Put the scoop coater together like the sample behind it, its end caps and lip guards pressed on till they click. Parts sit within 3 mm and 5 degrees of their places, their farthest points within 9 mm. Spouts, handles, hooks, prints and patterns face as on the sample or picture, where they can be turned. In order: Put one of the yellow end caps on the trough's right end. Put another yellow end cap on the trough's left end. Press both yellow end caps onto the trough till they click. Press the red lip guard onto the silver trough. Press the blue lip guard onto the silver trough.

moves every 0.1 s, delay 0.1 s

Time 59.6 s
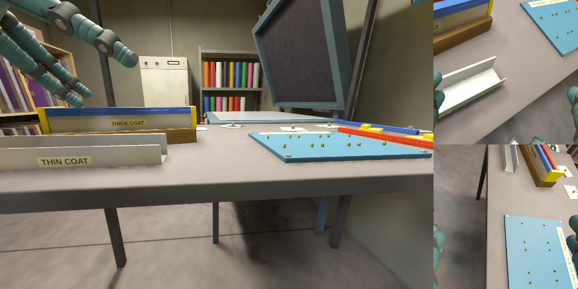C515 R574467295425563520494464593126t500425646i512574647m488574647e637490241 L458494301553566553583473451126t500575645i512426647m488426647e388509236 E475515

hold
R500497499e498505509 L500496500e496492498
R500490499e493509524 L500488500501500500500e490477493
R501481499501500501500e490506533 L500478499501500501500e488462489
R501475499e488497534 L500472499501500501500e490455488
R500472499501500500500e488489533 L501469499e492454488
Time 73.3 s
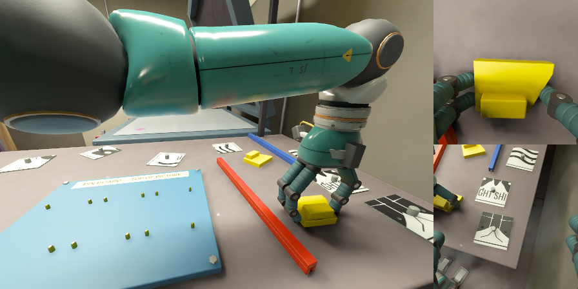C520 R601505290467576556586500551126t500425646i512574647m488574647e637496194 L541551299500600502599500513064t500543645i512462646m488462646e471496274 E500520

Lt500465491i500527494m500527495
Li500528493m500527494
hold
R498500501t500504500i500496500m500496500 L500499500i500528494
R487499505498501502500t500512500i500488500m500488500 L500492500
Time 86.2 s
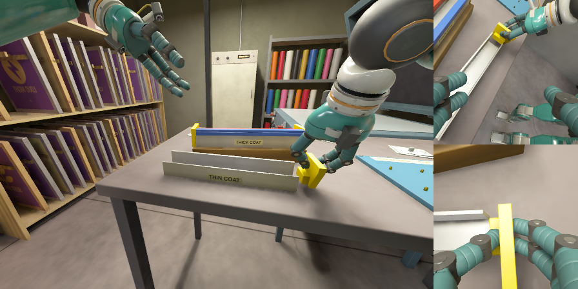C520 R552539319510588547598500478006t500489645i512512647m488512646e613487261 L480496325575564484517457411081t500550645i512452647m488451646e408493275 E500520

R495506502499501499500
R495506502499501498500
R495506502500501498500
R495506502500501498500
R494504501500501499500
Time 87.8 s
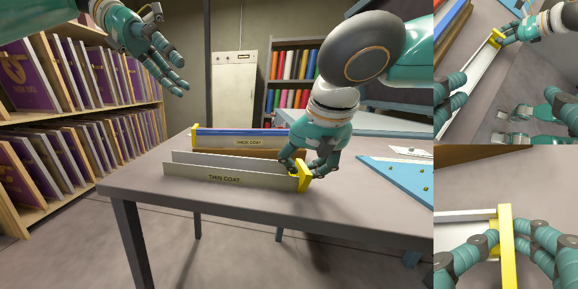C520 R547543321515588546597496475013t500485645i512515647m488515647e607491265 L480496325575564484517457411081t500550645i512452647m488451646e408493275 E500520

R501483500
R503472500500497499500
R507463501500493497500t500497500i500503499m500503499
R522461504499486493500t500490500i500510499m500510499
R540467508498479490500t500482500i500518500m500518500
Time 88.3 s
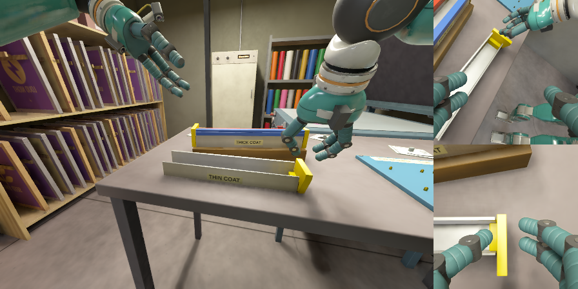C520 R550529321514587547598493483028t500477645i512522647m488522647e609484265 L480496325575564484517457411081t500550645i512452647m488451646e408493275 E500520

R552475510499476489500t500476500i500524500m500524500
R556481511499476489500t500476500i500524500m500524500
R557486511499478489500t500484500
R556488511500480490500
R553488510500482491500
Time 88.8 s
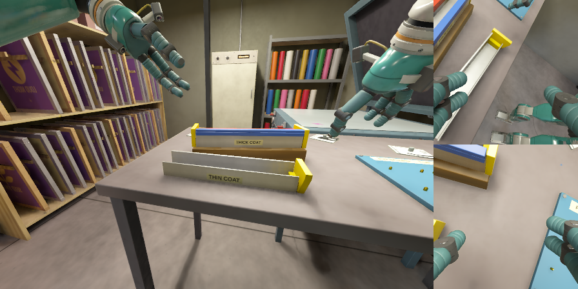C520 R578518326512586550594474523087t500447646i512552647m488551647e625470249 L480496325575564484517457411081t500550645i512452647m488451646e408493275 E500520

R548487509500485492500
R537489507500489494500
R526492505500493496500
R513496503
hold
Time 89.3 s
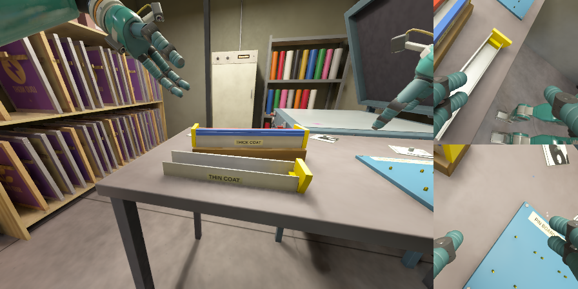C520 R598512330511585552583464542090t500446646i512553647m488553647e631463237 L480496325575564484517457411081t500550645i512452647m488451646e408493275 E500520

R500500500
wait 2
B500498500
B501496499
B503492497
B504488496
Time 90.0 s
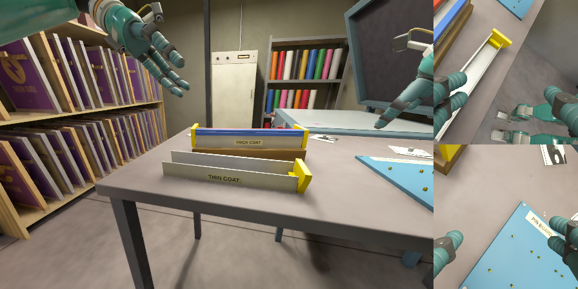C520 R599512330511585552583463542090t500445646i512553647m488553647e632463237 L480496325575564484517457411081t500550645i512452647m488451646e409493276 E500520

B504485496
B505482495
R500500500 B506479494
B507476493
B508474492
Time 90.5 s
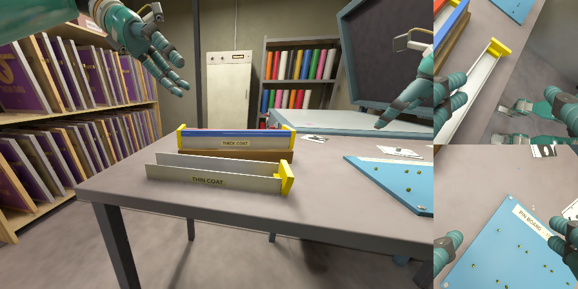C520 R599512330511585552583463542090t500445646i512553647m488553647e632463237 L480496325575564484517457411081t500550645i512452647m488451646e409493276 E500520

B509471491
B509469491
B509467491
B510465490
B511463489
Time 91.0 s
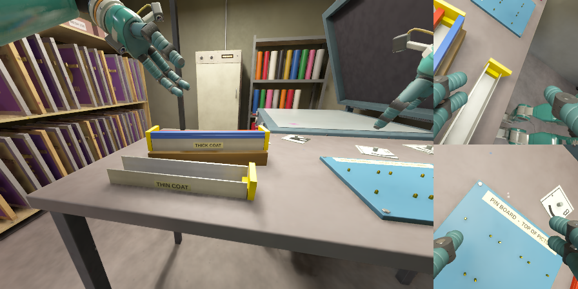C520 R599512330511585552583464542090t500445646i512553647m488553647e632463237 L480496325575564484517457411081t500550645i512452647m488451646e409493275 E500520

B511462489
B511461489
B511460488
B511460488
B511460488
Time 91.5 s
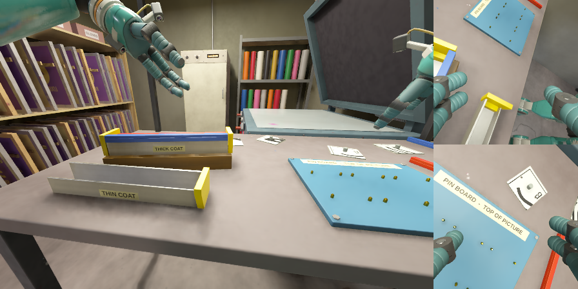C520 R599512330511585552583464542090t500445646i512553647m488553647e632463237 L480496325575564484517457411081t500550645i512452647m488451646e409493275 E500520

B512461488
B512461489
B511461489
B510462489
B510464489
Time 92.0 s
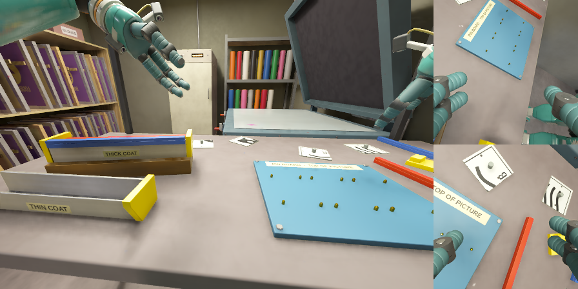C520 R599512330511585552583464542090t500445646i512553647m488553647e634463236 L480496325575564484517457411081t500550645i512452647m488451646e411493276 E500520

B510466490
B510468491
B509470491
B508472492
B507474492
